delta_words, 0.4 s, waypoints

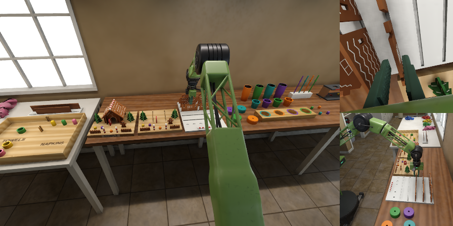R 163 685 1047, 0 100 0, 11 0 -99, 22. Base. Camera 757, 0 60 80, 100 0 0

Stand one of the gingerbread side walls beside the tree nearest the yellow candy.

R left 1 down 46 near 1 B500500500
